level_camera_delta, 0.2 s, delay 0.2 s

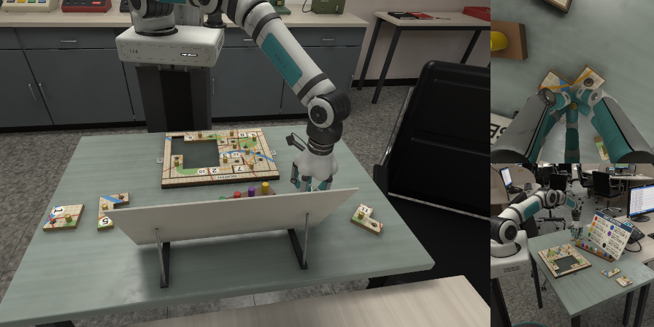R 189 540 565, 0 100 0, 94 0 -35, 8, tips 0 -10 146, 11 -3 147, 8 11 146, -8 10 146, -10 -3 147. Base. Camera 568, 2 62 79, 100 -4 0

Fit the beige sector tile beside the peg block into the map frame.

R498475502500502500492t500515491i479507486m488484487r512484487l521506485 B500500500
